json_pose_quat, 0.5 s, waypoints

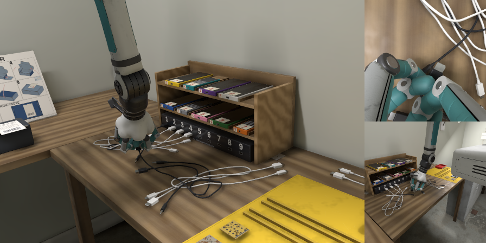R 496 125 36, 12 44 -89, 78 -60 -19, 13, tips 0 -10 131, -21 7 90, 11 17 131, 13 1 116, 10 -10 115. Base. Camera 159 -779 459, 45 82 -34, 86 -50 -7
{"arm": {"position": [0.496, 0.125, 0.036], "rotation": [0.178, -0.882, -0.410, -0.150], "gripper": 0.013, "thumb": [0.000, -0.010, 0.131], "index": [-0.021, 0.007, 0.090], "middle": [0.011, 0.017, 0.131], "ring": [0.013, 0.001, 0.116], "little": [0.010, -0.010, 0.115]}, "base": [0.000, 0.000, 0.000]}

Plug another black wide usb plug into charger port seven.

{"arm": {"position": [0.528, 0.116, 0.031], "rotation": [0.127, -0.961, -0.149, -0.195], "gripper": 0.000, "thumb": [0.000, -0.005, 0.127], "index": [-0.020, 0.007, 0.093], "middle": [0.008, 0.013, 0.128], "ring": [0.013, -0.005, 0.111], "little": [0.012, -0.005, 0.110]}}
